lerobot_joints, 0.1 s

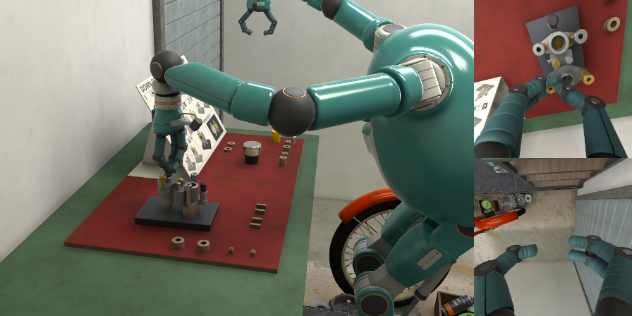R joints 111 85 -60 57 90 -112 -2, 541 -526 297, 1 0 -100, 100 1 1, 42, tips 0 -30 129, 12 29 130, -12 29 130. L joints 91 66 -49 72 -97 100 98, 609 347 129, 1 -1 -100, 30 95 -1, 0, tips 0 9 144, 12 1 143, -12 -12 147. Torso joints 394. Base. Camera 261 1387 610, 17 -91 -39, -98 -19 2
{"right_j1.pos": 111.3, "right_j2.pos": 85.1, "right_j3.pos": -60.3, "right_j4.pos": 56.8, "right_j5.pos": 90.2, "right_j6.pos": -112.4, "right_j7.pos": -1.5, "right_grip.pos": 34, "right_thumb_x.pos": 0.0, "right_thumb_y.pos": -30.4, "right_thumb_z.pos": 129.0, "right_index_x.pos": 11.5, "right_index_y.pos": 29.0, "right_index_z.pos": 130.3, "right_middle_x.pos": -11.5, "right_middle_y.pos": 29.4, "right_middle_z.pos": 130.4, "left_j1.pos": 91.2, "left_j2.pos": 65.9, "left_j3.pos": -48.9, "left_j4.pos": 71.8, "left_j5.pos": -97.2, "left_j6.pos": 99.5, "left_j7.pos": 97.5, "left_grip.pos": 0, "left_thumb_x.pos": 0.0, "left_thumb_y.pos": 9.5, "left_thumb_z.pos": 144.3, "left_index_x.pos": 11.5, "left_index_y.pos": 1.3, "left_index_z.pos": 142.8, "left_middle_x.pos": -11.5, "left_middle_y.pos": -11.7, "left_middle_z.pos": 146.7, "t1.pos": 394.2, "forward.pos": 0.0, "left.pos": 0.0, "turn_left.pos": 0.0}

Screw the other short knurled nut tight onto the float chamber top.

{"right_j1.pos": 111.2, "right_j2.pos": 85.3, "right_j3.pos": -60.2, "right_j4.pos": 57.1, "right_j5.pos": 90.3, "right_j6.pos": -112.4, "right_j7.pos": -1.4, "right_grip.pos": 33, "right_thumb_x.pos": 0.0, "right_thumb_y.pos": -30.0, "right_thumb_z.pos": 129.0, "right_index_x.pos": 11.5, "right_index_y.pos": 28.9, "right_index_z.pos": 130.4, "right_middle_x.pos": -11.5, "right_middle_y.pos": 29.1, "right_middle_z.pos": 130.3, "left_j1.pos": 91.4, "left_j2.pos": 66.3, "left_j3.pos": -49.4, "left_j4.pos": 72.4, "left_j5.pos": -97.0, "left_j6.pos": 99.7, "left_j7.pos": 86.9, "left_grip.pos": 0, "left_thumb_x.pos": 0.0, "left_thumb_y.pos": -11.9, "left_thumb_z.pos": 132.3, "left_index_x.pos": 11.5, "left_index_y.pos": 5.2, "left_index_z.pos": 140.8, "left_middle_x.pos": -11.5, "left_middle_y.pos": 12.2, "left_middle_z.pos": 134.7, "t1.pos": 394.2, "forward.pos": -0.1, "left.pos": 0.1, "turn_left.pos": 0.0}
